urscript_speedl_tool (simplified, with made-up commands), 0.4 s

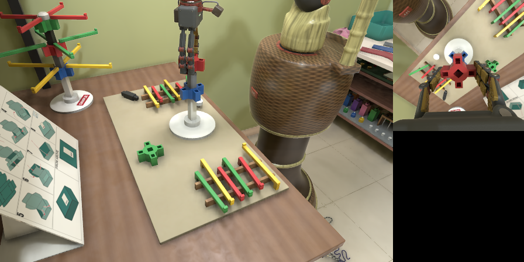R -15 368 817, 0 100 0, -26 0 -97, 83. Base. Camera 634, 0 62 78, 100 0 0

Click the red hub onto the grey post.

speedl(in_tool([0.001, 0.001, 0.024, 0.00, 0.00, 0.00]), a=5)
rq_move(113)
set_base([0.000, 0.000, 0.000])
